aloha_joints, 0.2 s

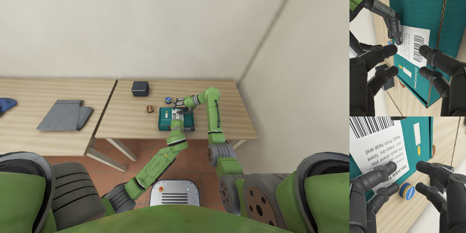R joints 0 9 34 66 84 -114 -32, 587 -13 104, 16 72 -67, 12 66 74, 26, tips 18 -23 147, 18 20 146, -18 20 147, -18 -22 147. L joints -46 -36 55 91 -14 -83 68, 483 -15 118, 81 -2 -58, -58 2 -81, 30, tips 18 23 147, 18 -23 147, -18 -22 147, -18 27 147. Torso joints 691. Base. Head 0 56. Camera 100 1 726, 56 0 -83, 0 -100 0
[-0.804, -0.635, 0.959, 1.596, -0.236, -1.442, 1.190, 0.24, 0.018, 0.023, 0.147, 0.018, -0.023, 0.147, -0.018, -0.022, 0.147, -0.018, 0.027, 0.147, -0.005, 0.150, 0.592, 1.147, 1.464, -1.986, -0.557, 0.21, 0.018, -0.023, 0.147, 0.018, 0.020, 0.146, -0.018, 0.020, 0.147, -0.018, -0.022, 0.147, 0.691, 0.000, 0.000, 0.000, 0.002, 0.979]

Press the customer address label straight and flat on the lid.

[-0.771, -0.597, 0.998, 1.561, -0.153, -1.507, 1.156, 0.23, 0.018, 0.022, 0.147, 0.018, -0.023, 0.147, -0.018, -0.022, 0.146, -0.018, 0.023, 0.147, 0.020, 0.162, 0.607, 1.123, 1.514, -2.042, -0.535, 0.24, 0.018, -0.027, 0.148, 0.018, 0.020, 0.147, -0.018, 0.020, 0.147, -0.018, -0.041, 0.149, 0.690, 0.000, 0.000, 0.000, 0.001, 0.979]
